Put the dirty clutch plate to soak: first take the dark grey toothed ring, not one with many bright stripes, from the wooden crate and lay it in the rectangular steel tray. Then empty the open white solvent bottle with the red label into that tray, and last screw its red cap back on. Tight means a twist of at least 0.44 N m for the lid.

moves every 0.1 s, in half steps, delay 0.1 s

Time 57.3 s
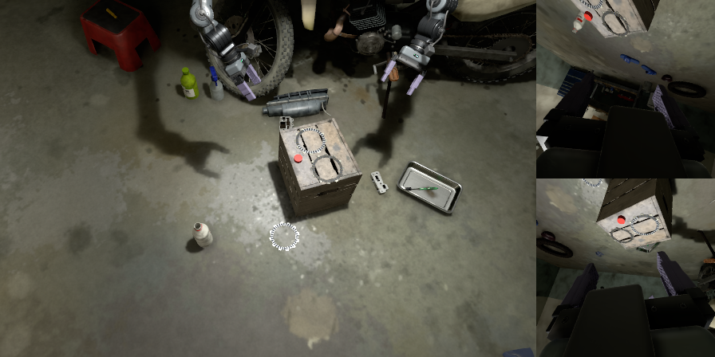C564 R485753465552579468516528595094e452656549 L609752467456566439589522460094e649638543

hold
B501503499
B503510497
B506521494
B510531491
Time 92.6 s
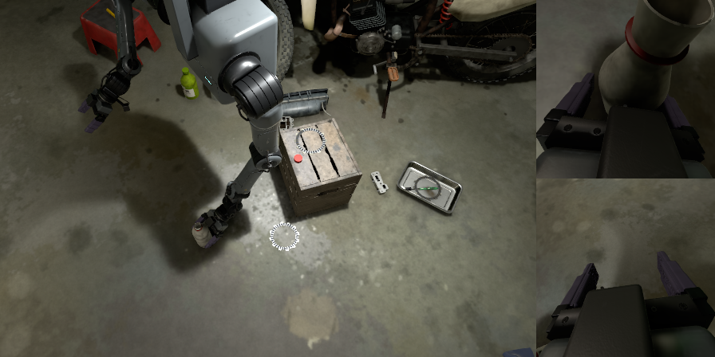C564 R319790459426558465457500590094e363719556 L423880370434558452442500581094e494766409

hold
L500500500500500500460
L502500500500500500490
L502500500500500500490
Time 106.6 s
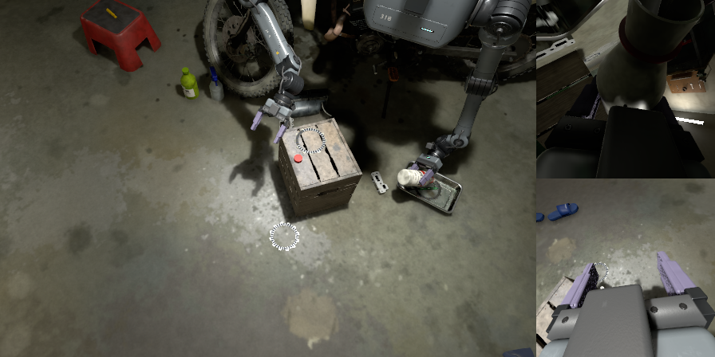C564 R492790441453558433418500558094e484719548 L657861428432524430548443434069e693763480

L512484491509496518500
L513486493509496518500
L511488495506496517500
L507492496505498511500
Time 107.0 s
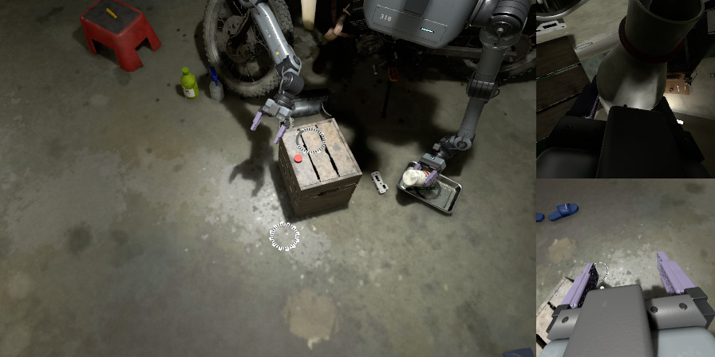C564 R492790441453558433418500558094e484719548 L660858427431519430557453432069e694762476

L503496497503498505500
hold
L500500502500500502500
hold
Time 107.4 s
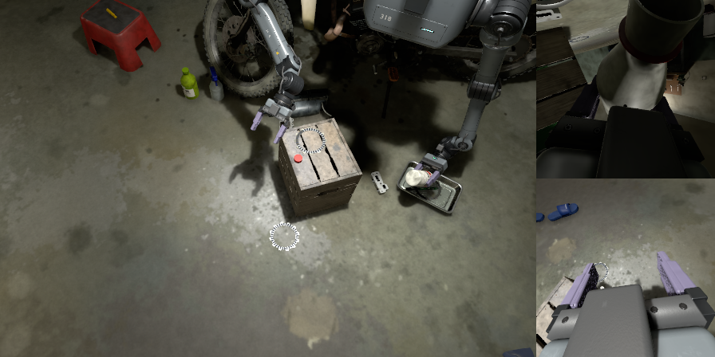C564 R492790441453558433418500558094e484719548 L660858426432517429559457432069e694762475

hold
hold
hold
hold
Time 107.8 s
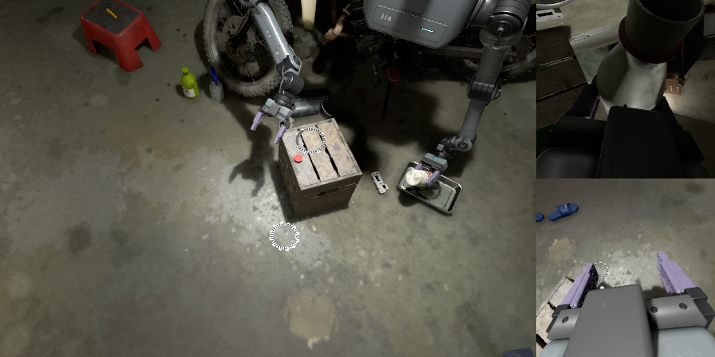C564 R492790441453558433418500558094e484719548 L661858426431517429559457432069e694762475

hold
hold
hold
hold
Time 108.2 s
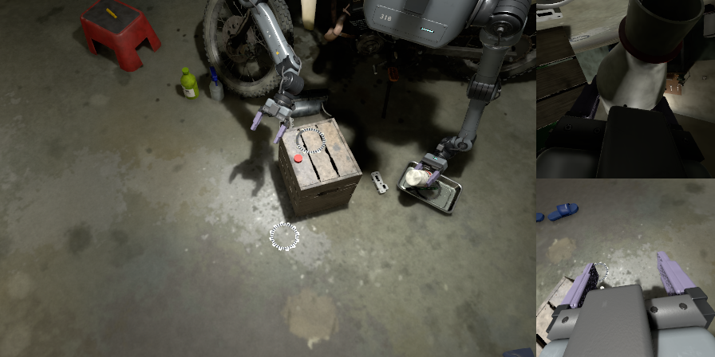C564 R492790441453558433418500558094e484719548 L660858426431517429559457432069e694762475

hold
hold
hold
hold
